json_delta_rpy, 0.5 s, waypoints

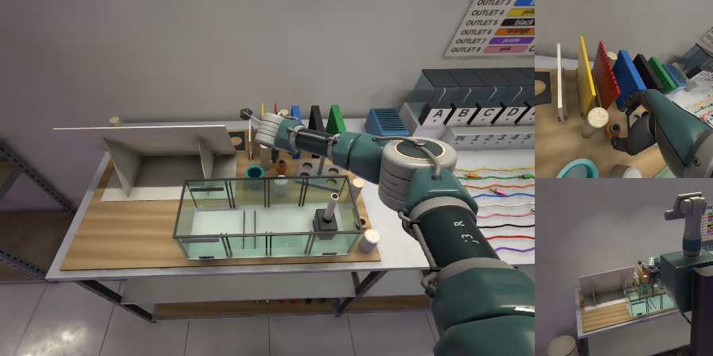R 707 -48 94, 9 11 -99, 77 -63 0, 50, tips 15 15 124, 24 79 125, 6 79 125, -10 41 67, -21 39 60. Base. Head 0 52. Camera 131 -2 707, 62 0 -79, 0 -100 0

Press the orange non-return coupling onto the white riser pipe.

{"arm": {"position": {"x": 0.7, "y": 0.5, "z": -13.3}, "rotation": {"roll": 0.1, "pitch": -0.3, "yaw": -0.9}, "thumb": {"thumb_x": 0.1, "thumb_y": -0.2, "thumb_z": 0.0}, "index": {"index_x": 0.0, "index_y": 0.1, "index_z": 0.0}, "ring": {"ring_x": 0.0, "ring_y": 0.1, "ring_z": -0.6}, "little": {"little_x": 0.3, "little_y": -0.1, "little_z": 0.0}}, "base": {"forward": 0.0, "left": 0.1, "turn_left": 0.0}}
